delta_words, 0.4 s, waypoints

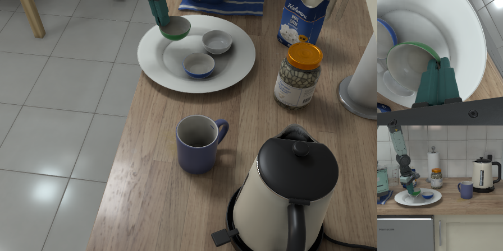R -69 620 848, 21 97 -14, -81 25 53, 5. Camera 717, 0 79 62, 100 0 0

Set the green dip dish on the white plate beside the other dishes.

R down 12 away 10 ccw 1 close 5
